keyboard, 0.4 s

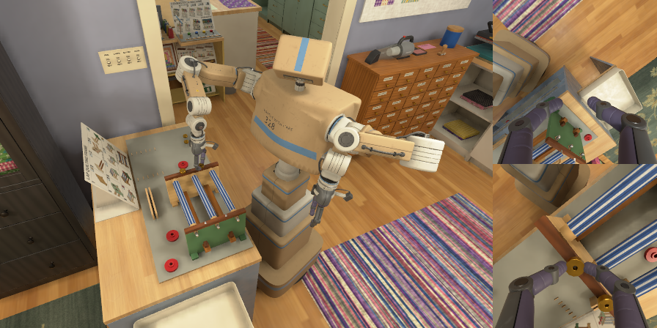R -179 917 956, 0 100 0, -25 0 -97, 20, tips 0 -19 145, 0 18 146. L 247 798 587, -13 99 -11, -17 -14 -98, 34, tips 0 26 146, 0 -25 147. Base. Camera 1116, 2 69 73, 100 -3 0

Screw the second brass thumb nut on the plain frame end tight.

R> q1 x3 thumb 0 -30 15 index 0 44 26
